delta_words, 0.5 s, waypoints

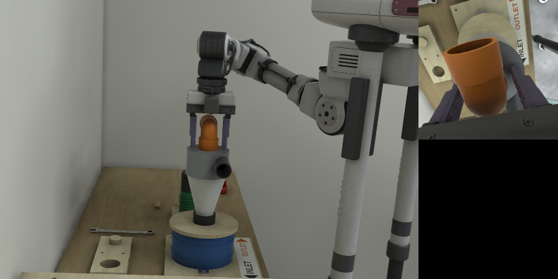R 16 316 1360, 0 100 0, 100 0 4, 62. Base. Camera 613, 1 22 98, 100 -6 0

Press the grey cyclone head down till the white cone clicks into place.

R down 13 tipaway 0
